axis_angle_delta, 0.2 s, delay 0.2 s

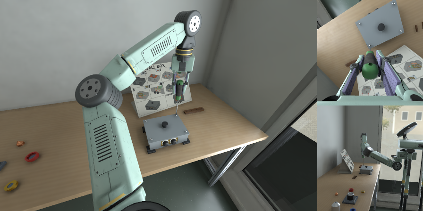R 659 -240 234, 0 0 -100, 44 90 0, 31. Base. Head -16 37. Camera 240 -24 490, 76 -21 -61, -27 -96 0

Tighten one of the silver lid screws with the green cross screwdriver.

position: -0.1 -0.1 0.7; rotation: 0.00 -0.01 1.00 43.0; gripper: 0.0
base: 0.0 0.0 0.0
head: 0.1 0.0
